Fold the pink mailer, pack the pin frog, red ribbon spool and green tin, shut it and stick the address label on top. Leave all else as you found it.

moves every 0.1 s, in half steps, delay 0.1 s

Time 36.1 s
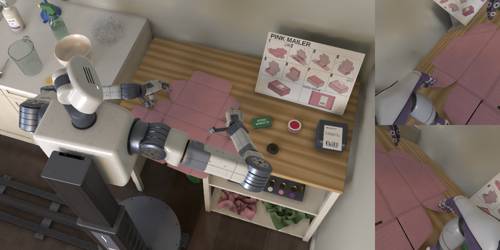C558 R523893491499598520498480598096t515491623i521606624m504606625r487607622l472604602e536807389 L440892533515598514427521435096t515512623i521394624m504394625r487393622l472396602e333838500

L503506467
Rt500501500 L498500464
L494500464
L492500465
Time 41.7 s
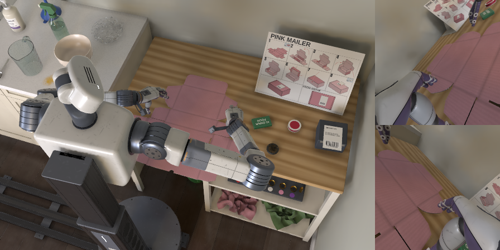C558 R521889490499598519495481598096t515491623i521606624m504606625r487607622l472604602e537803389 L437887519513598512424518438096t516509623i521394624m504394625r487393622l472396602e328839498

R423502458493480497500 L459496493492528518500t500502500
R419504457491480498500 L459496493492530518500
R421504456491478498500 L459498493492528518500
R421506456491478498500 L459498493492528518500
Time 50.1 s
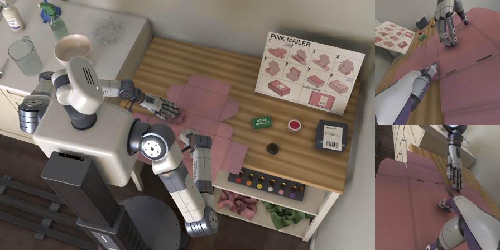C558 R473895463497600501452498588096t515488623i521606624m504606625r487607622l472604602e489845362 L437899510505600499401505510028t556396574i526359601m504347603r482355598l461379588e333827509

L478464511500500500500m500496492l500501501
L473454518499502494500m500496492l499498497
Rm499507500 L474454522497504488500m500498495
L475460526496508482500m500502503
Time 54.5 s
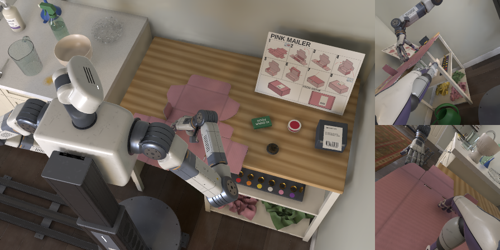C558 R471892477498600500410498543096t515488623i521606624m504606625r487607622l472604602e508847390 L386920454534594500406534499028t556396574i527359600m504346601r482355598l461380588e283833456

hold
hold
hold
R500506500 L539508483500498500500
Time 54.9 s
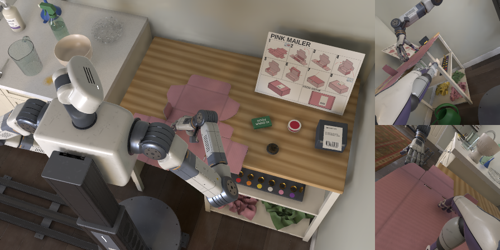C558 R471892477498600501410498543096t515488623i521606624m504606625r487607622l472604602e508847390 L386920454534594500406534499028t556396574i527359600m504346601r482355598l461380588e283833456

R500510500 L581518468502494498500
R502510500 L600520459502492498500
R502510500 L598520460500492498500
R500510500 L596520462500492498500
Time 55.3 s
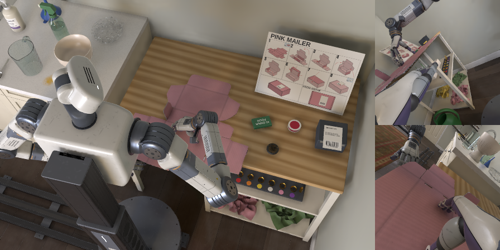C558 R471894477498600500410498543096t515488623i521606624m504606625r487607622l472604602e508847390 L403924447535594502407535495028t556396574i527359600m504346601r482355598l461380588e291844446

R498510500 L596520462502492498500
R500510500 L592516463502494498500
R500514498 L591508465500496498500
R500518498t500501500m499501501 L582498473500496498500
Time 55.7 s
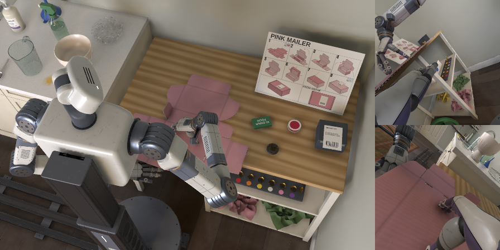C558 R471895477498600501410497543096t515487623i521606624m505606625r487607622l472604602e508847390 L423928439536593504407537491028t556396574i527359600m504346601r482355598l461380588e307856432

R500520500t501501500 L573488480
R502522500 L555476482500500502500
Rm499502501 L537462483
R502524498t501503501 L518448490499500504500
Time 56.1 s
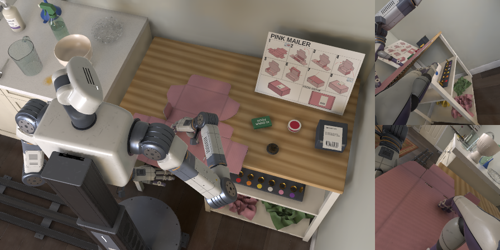C558 R471895478497600502410496543096t515486622i521606624m505605625r487607622l472604602e507847390 L436925435536593505408537490028t556396574i527359600m504346601r482355598l461380588e320860424

L505440493497500507500
Rt501504502 L500434502498500509500
Rt501505502m498503502 L502432510500498510500
L506432519499496513500
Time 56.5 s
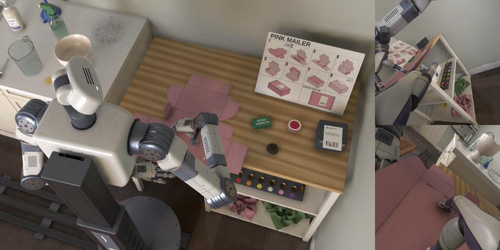C558 R471895477497600503410496543096t515486622i521606624m504605625r487607622l472604602e507847389 L438911433531595503406531489028t556396574i527359600m504346601r482355598l461380589e320860420

Rm498504502 L512432524499492515500l499497496
R502524500t502505501 L518442535499490515500l499497495
Re488508501 L523450548498490511500l497494492
Rt502505501 L525466558500490508500l496493490
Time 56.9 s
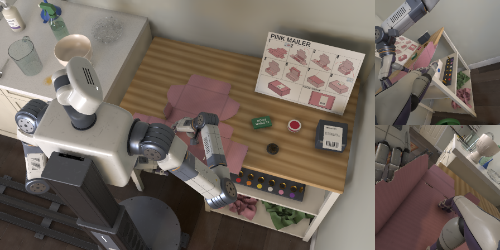C558 R471895477497600503410496543096t514487623i521606624m503607626r487607622l472604602e508847389 L439900438520598503404521483028t556396574i527359600m504346601r483355598l464383593e325860416

L526484562501490506500l494492489
Rt502506502m500500501 L520502555501492504500l494494490
L511512541r498499499l494496492
Rt503506501m501499500 L487506507498500500500l496498493
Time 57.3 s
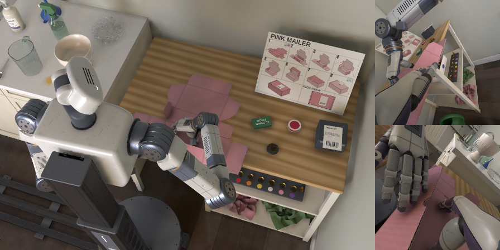C558 R471895478497600503410496543096t515488623i521606624m503608626r487607622l472604602e507848389 L443897448517599505404517478028t555396574i527359600m504346601r486356598l460377585e334863419

Rt502505501 L462498476498504500500l497498494
Rt502505501 L445504465498508500500r496499499l498499495
Rm500498501 L438518471498510500500r500501500l499499497
Rm500497502 L433526484498510502500l499500499
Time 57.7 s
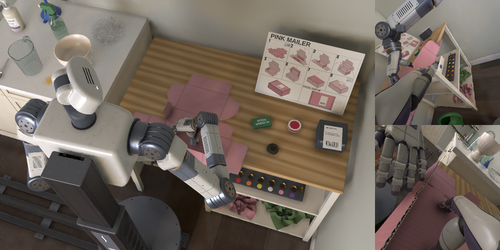C558 R471895478498600502410497543096t515488622i521606624m504609624r487607622l472604602e507848390 L435897443517598504403518483028t555396574i527359600m504346601r481354596l458374578e326861419

L428526498497510507500l500501501
Rm501496502 L421518512497508513500l500501502
L414510519498504517500l501501503
Rm501495502 L409506524498502521500l502502505
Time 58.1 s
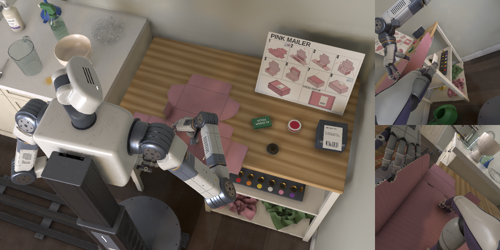C558 R471895478498600502410497543096t515487622i521606624m504609625r487607622l472604602e507848390 L418902443511599502401511489028t555396574i527359600m504346601r482356597l458375579e310856424

L413506523497502521500
Rm500494502 L446504516
Ll501501503
Rm500494502 L500500502500500502500l500501502
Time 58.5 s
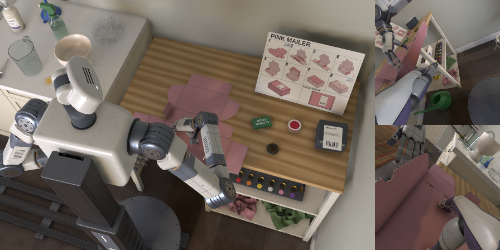C558 R471895478498600502410497543096t515487622i521606624m504609625r487607622l472604602e507848390 L403903446501600500400501490028t555396574i527359600m504346601r482356597l460377584e298850429

Rm500493503 Ll500501501
hold
hold
Rm501492502
L503500503
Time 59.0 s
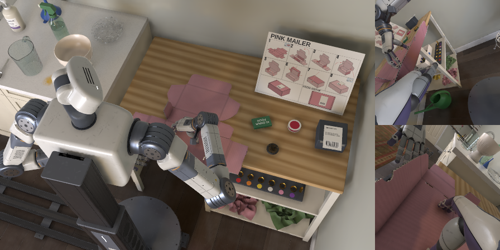C558 R471895478498600503410497543096t515487622i521606624m504608625r487607622l472604602e507848390 L403903446500600501400500490028t555396574i527359600m504346601r482356597l460377585e299850429

hold
Rt501505501m500491502 L503502503
hold
hold
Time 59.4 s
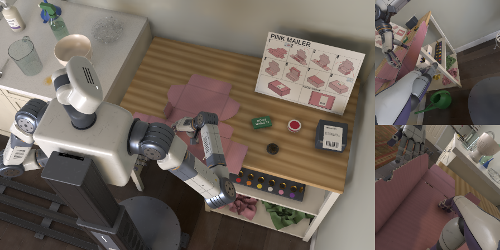C558 R471895478498600502410497543096t515487622i521606624m504608625r487607622l472604602e507848390 L403903446500600501400500490028t555396574i527359600m504346601r482356597l460377585e299850429

Rm501490503
hold
hold
Rm501489502
hold
hold
hold
Rm501489503
hold
Rm500488503
Rt500506501
hold
hold
Rm501487502
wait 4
Rm501487502
hold
Rm501486502
Rm501486503
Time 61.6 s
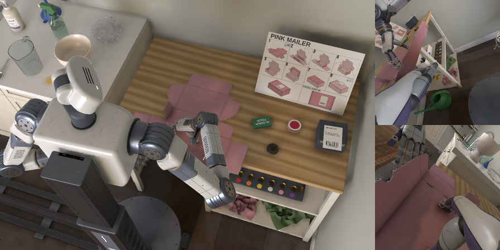C558 R471895478497600503410496543096t515486622i521606624m504607625r487607622l472604602e506848390 L403903446500600501400500490028t555396574i527359600m504346601r482356597l460377585e299850429

hold
hold
hold
Rm501485503
hold
hold
hold
Rm501485502
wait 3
Rm501485502 L480502521
L462504539498502500500
L458504548498504500500
Rt500506501 L467498553500506500500
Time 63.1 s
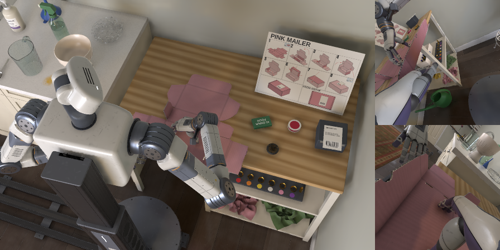C558 R471895478497600503410497543096t515486622i521606624m504607625r487607622l472604602e506848390 L399903450500600500400500491028t555396574i527359600m504346601r482355597l460377585e295847433

Rm501485502 L480490556500508500500
L493484561500510500500
L504480563500512502500
L513478561500514502500r500499500
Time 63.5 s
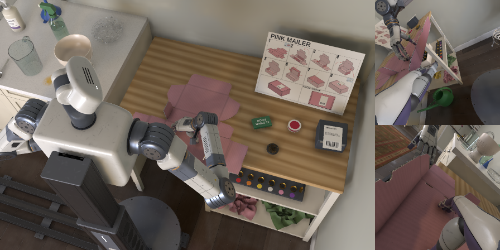C558 R470895478497600503410497543096t515487622i521606624m504607625r487607622l472604602e506848390 L393901462501600500400501497028t555396574i527359600m504346601r482356597l460377585e290843446

L523476556498516500500
L533476554498518500500r499500501
L542478550500520500500r498500500
Rm501485503 L549480544500522500500r498501500
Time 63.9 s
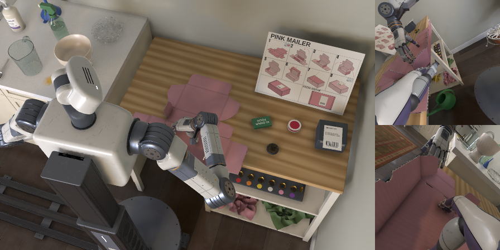C558 R470895478497600503410497543096t515487622i521606624m504607625r487607622l472604602e506848390 L396897472500600500400500507028t555396574i527359600m504346601r483355598l460377585e295844460

L553484537500526500500r499499498
L556490532500530500500m499499499r500499499
L559494524498532500500
L557498518498534500500
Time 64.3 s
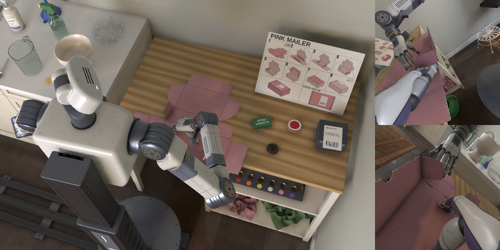C558 R470895478497600503410496543096t515487622i521606624m504607625r487607622l472604602e506848390 L408893482500600501404499529028t555396574i527359600m505348603r482355597l460377585e307847473

L557500510500536500500
Rm502484502 L555504506500536498500m499498498
L551510497500534500500
L545518490500532500500
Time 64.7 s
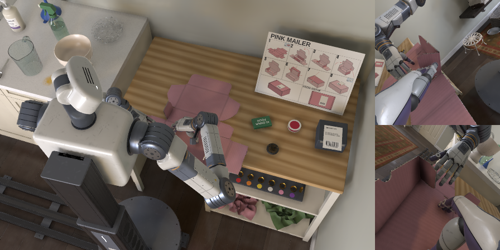C558 R471895478497600503410496543096t515487622i521606624m504607625r487607622l472604602e506848390 L420892484500600500415500553028t555396574i527359600m504347602r482355598l460377585e322849483

L535520484500526500500
L523520483500516500500m501500500
L495504497500494500500i500497496m501501501
L469486515500474500500
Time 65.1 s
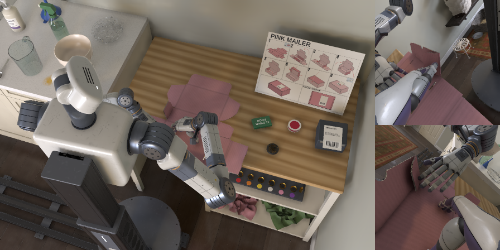C558 R470895478497600503410497543096t515487622i521606624m504606625r487607622l472604602e506848390 L427896481500600500426500567029t555396574i527359600m504346601r482355598l460377585e332850486

L453482521500466500500i501497495
Rm501484502 L448490516500464500500i501497495
Rt499506501 L444504506500464500500i501497496
L440512499500466500500i500500499
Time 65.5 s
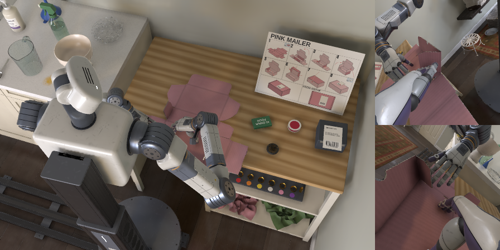C558 R470895478497600503410497543096t515487622i521606624m504606625r487607622l472604602e506848390 L420893484500600500415500553028t555396574i526358599m504347602r482355598l460377585e320849482

L433516494500466498500
L426514492499466494500
Rm501484503 L419514485498466490500i500499499
L416512482497468488500i500496495e400446430
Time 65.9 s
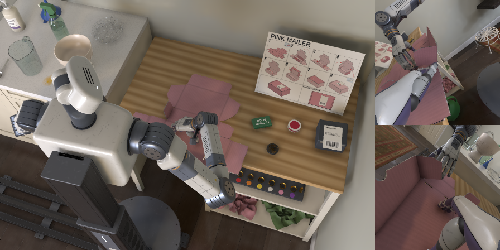C558 R470895478497600503410497543096t515487622i521606624m504606625r487607622l472604602e506848390 L406895483502600500404502529027t555396574i526360602m504347602r482355598l460377585e302845471

L414512480497470486500e405432433
L418510481497472486500e416424447
L450506489498482492500e451448472
L483504498
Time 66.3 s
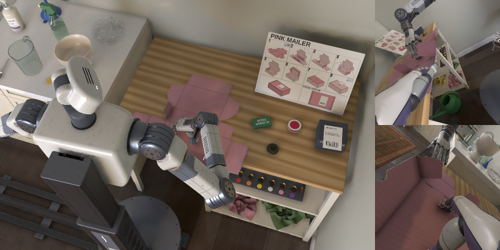C558 R470895478497600503410496543096t515487622i521606624m504606626r487607622l472604602e506848390 L387898478512599500401512506028t555396574i526359601m504347602r482355598l460377585e281831457

Rm501485502
hold
hold
hold
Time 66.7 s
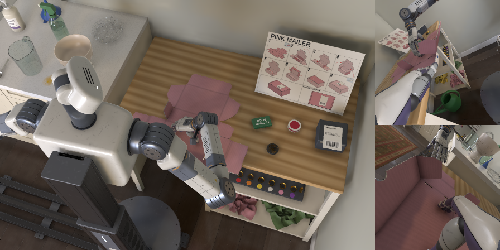C558 R470895478497600503410496543096t515487622i521606624m504606626r487607622l472604602e506848389 L383898477514599500401514500028t555396574i526359601m504347602r482355598l460377585e279828456

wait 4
Rm501485501
Rt500505501
hold
Rm501485502
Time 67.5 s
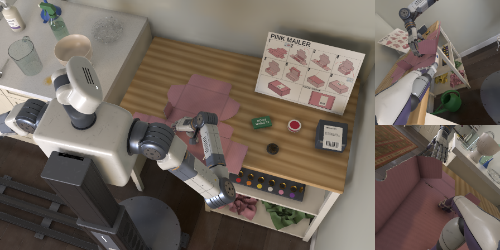C558 R470895478498600502410497543096t515487622i521606624m504606625r487607622l472604602e506848390 L383898477514599500401514500028t555396574i526359601m504347602r482355598l460377585e279828456

hold
hold
hold
hold
hold
Rm501485503
hold
hold
hold
hold
hold
Rm502486503
hold
hold
Rt500505501
hold
Rm501486502
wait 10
Rm501486501
hold
hold
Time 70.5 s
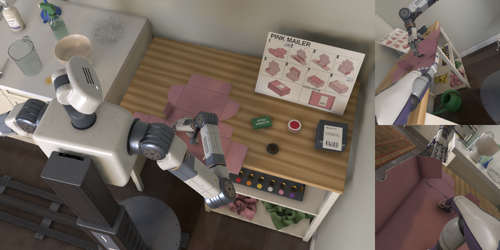C558 R470895478497600503410497543096t515487622i521606624m504606625r487607622l472604602e506848390 L383898477514599500401514500028t555396574i526359601m504347602r482355598l460377585e279828456

hold
hold
hold
Rm501486503
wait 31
Rm500487503
hold
hold
hold
hold
Rm501487503
hold
hold
Rt501505501m501487502
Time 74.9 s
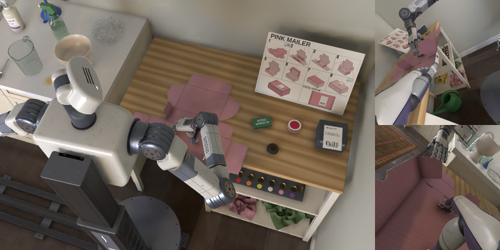C558 R470895478497600503410496543096t515487622i521606624m504606626r487607622l472604602e506848390 L383898477514599500401514500028t555396574i526359601m504347602r482355598l460377585e279828456

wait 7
Rm501487501 L485510487501486494500
L469518472504472489500
L461522464503466487500
L463522463503466485500
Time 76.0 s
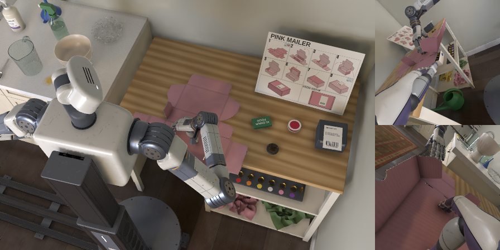C558 R470895478498600502410497543096t515487622i521606624m504606625r487607622l472604602e507848390 L379901474519598503403519487028t555396574i526359601m504347602r482355598l460377585e276825450

L467526464503468487500
L472532467503468487500
L486548472504470489500
L502562479505474493500
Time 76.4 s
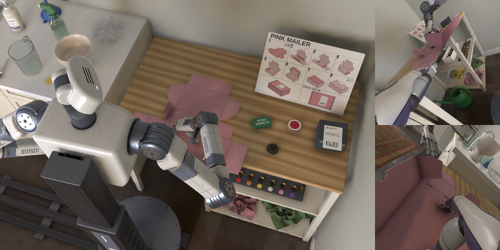C558 R470895478498600502410497543096t515487622i521606624m504606625r487607622l472604602e507848390 L373905467527596510410529467028t555396574i526359601m504347602r482355598l460377585e274822431

Rm501487503 L525554492503480495500
L542532503502488498500
L548506514
L547484518500500500500
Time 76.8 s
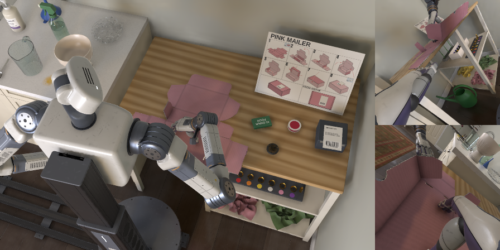C558 R470895478498600502410497543096t515487622i521606624m504607625r487607622l472604602e507848390 L378916465530594517418534454028t555396574i526359601m504347602r482355598l460377585e283831417

L533456517500506500500
L518436516500510500500
L515428523500518500500
L521432530500526500500
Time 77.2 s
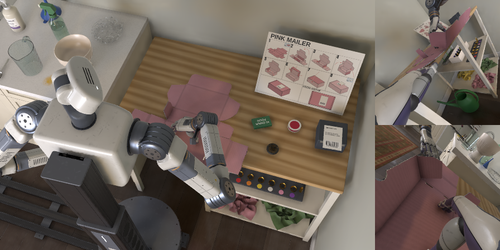C558 R470895478498600503410497543096t515487622i521606624m504607625r487607622l472604602e507848390 L384906469530594515415534459027t555396574i526359601m505348603r482355598l460377585e285833416

L526436535500534500500m499499498
L533440536498536500500m499498498e478480638
L536446533498536502500m500497497e495486626
Rm501487502 L541448530498536502500m500497497
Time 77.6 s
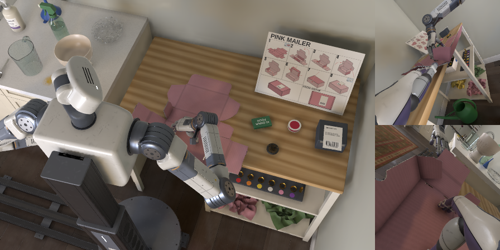C558 R470895478497600502410497543096t515487622i521606624m504606625r487607622l472604602e507848390 L388894474532594509408533478027t555396574i526359601m504348604r482355598l460377585e278830440

L547452528499536504500m500498497
L555456527498534502500m500497497
L564462523498534500500m500498497
L571470517498532500500
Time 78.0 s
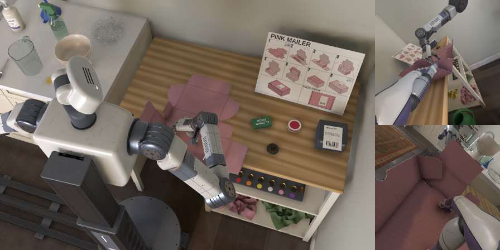C558 R470895478498600502410497543096t515487622i521606624m504606625r487607622l472604602e507848390 L400882480531595499405531506028t555396574i526359601m504346601r482355598l460377585e283831462

L574480510500526500500
L575490504500520500500
Rt500505501 L571500496498512500500m500499499
L568508491498508500500
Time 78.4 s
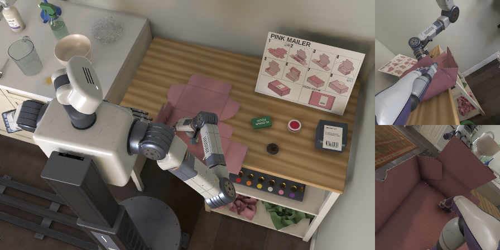C558 R470895478498600502410497543096t515487622i521606624m504606625r487607622l472604602e507848390 L415879481530595493408531523028t555396574i526359601m504346600r482355598l460377585e298840474

L565510490500504500500
Rm501487503 L556510492502502500500m500501501
L512500508500502498500
L462490525
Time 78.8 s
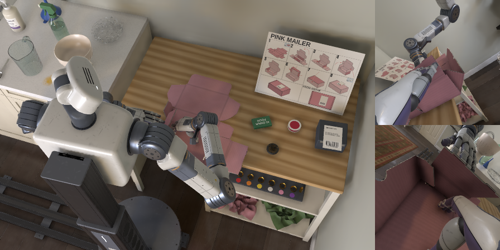C558 R470895478498600502410497543096t515487622i521606624m504606625r487607622l472604602e507848390 L426880479530595492409531526028t555396574i526359601m505346601r482355598l460377585e311848477

L436486535499500496500m500500501
Rm501486502 L432488536499498496500m500501501
L436496533497498497500m500501501
L438502532497500497500
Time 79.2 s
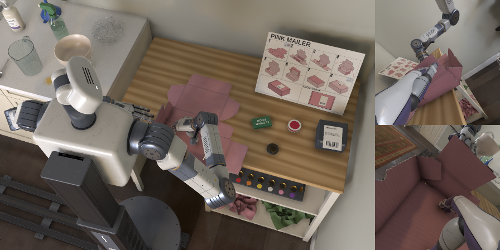C558 R471895478497600503410496543096t515487622i521606624m504606626r487607622l472604602e507848390 L415877485533594491409534526028t555396574i526359601m505346602r482355598l460377585e300840477

L438506534499500496500
L444502533499500494500
L461482527497500495500
L480462521497500495500
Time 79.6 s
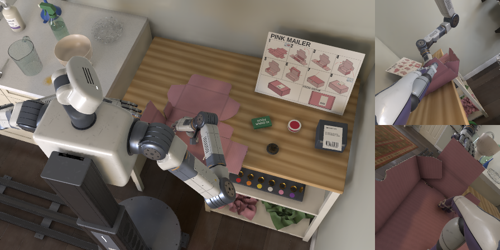C558 R470895478497600503410497543096t515487622i521606624m504606625r487607622l472604602e507848390 L400877492537592490411538525028t555396574i526359601m505347602r482355598l460377585e290832474

L494470512
hold
hold
Rm501487502
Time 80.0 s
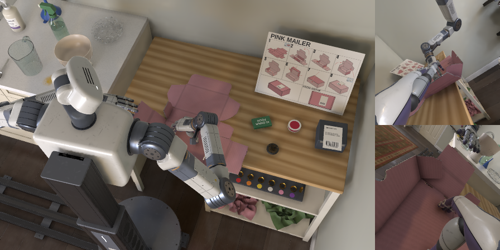C558 R470895478497600503410497543096t515487622i521606624m504606625r487607622l472604602e507848390 L398872494539592489412540525028t555396574i526359601m505347602r482355598l460377585e287829474

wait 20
Rm501487501
hold
hold
Rm501487502
hold
hold
Rm501487503
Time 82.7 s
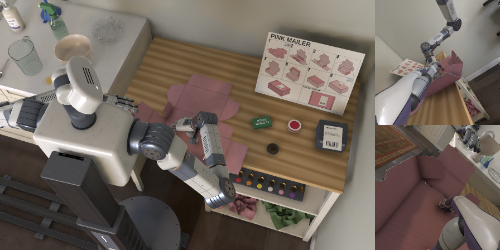C558 R470895478498600502410497543096t515487622i521606624m504607624r487607622l472604602e507848390 L399872494539592489412540525028t555396574i526359601m505347602r482355598l460377585e287829474

hold
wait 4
R505500493 L534498497
R508474490m501487503 L565494490500500502500
R523452485498502500500t500500501 L579490486501502506500
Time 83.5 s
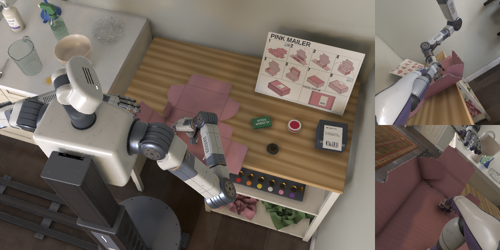C558 R471894477498600501410498543095t515491623i521606624m505598627r487607622l472604602e507848389 L403872493539592489412540525028t555396574i526359601m505347602r482355598l460377585e289831474

R539440473501502504500t500497501m500507499 L577492485502502508500
R556442459503502505500t500497500m499511498 L574494482504502507500
R571446449503502505500t500498500m499510498e525446439 L572496482504502507500
R580460445501504506500m499505499e513450438 L570498484504502509500
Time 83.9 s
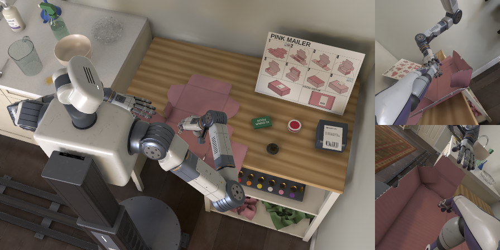C558 R481882470495600503411495544096t515488623i521606624m504603626r487607622l472604602e513840383 L419870490533594490410535527028t555396574i526359601m505347602r482355598l460377585e302839482

R584474444501504504500e503458440 L568502485504502509500
R590490443501504504500 L566504485504502509500
R591500441500504502500 L562506484502500510500
R591504439500506502500 L560506485504500509500
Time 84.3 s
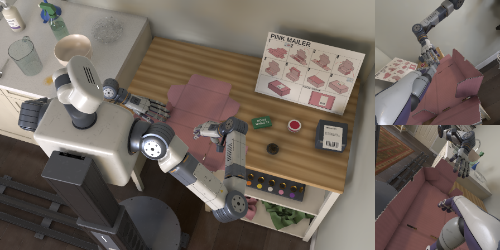C558 R499877459492600504412491547096t515488623i521606624m504606626r487607622l472604602e514831370 L434871487526596492408527529028t555396574i526359601m505347602r482355598l460377585e318844488

R586506434500508502500 L558508485504502509500
R578510427500508502500 L554508486504502509500
R573512422500510500500 L550510487502500510500
R566512418498512498500 L546512488504500507500
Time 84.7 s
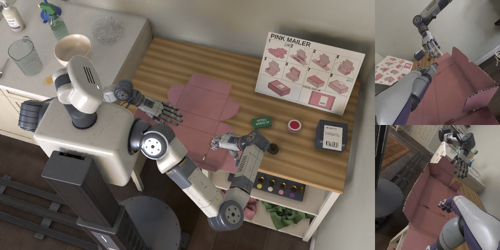C558 R517878444490599506415489552096t515488623i521606624m504606626r487607622l472604602e510827360 L446873484518598494407519530028t555396574i526359601m505347602r482355598l460377585e334847491

R559514413498514498500 L543514488504500507500
R549518409498514498500 L541512489504500507500
R539520409498514498500 L541514489504500507500
R521524411497514497500e447506467 L539516489502500508500
